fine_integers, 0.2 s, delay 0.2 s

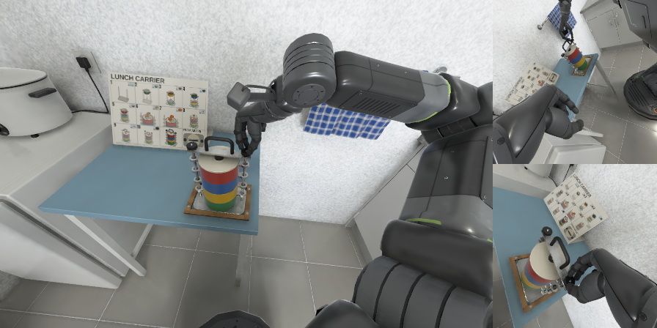R 422 -240 1035, 1 0 -100, 100 2 1, 11, tips 15 33 124, 24 60 125, 6 60 124, -10 40 65, -22 39 60. L 393 337 1102, 0 -1 -100, -25 97 -1, 5, tips 15 -32 124, 15 -62 126, 6 -43 74, -10 -40 66, -22 -39 59. Base. Head -31 35. Camera 142 -46 1282, 61 -43 -67, -52 -85 8
42230,-23984,103467,21939,22331,131,1142,1527,3325,12390,2412,5981,12523,631,5953,12414,-953,3999,6549,-2153,3912,5978,39263,33680,110217,4019,-31145,115,537,1537,-3217,12438,1534,-6166,12577,630,-4343,7450,-974,-4021,6590,-2155,-3942,5947,0,0,0,-5482,6043

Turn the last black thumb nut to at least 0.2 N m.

42161,-23731,102914,29993,9598,6,1227,1535,3321,12391,2313,6082,12524,639,6039,12538,-958,3998,6506,-2121,3913,5900,39295,33744,110211,4018,-31150,110,556,1524,-3172,12450,1526,-6157,12577,611,-4353,7444,-977,-4022,6663,-2123,-3873,5974,7,0,-4,-5479,6043
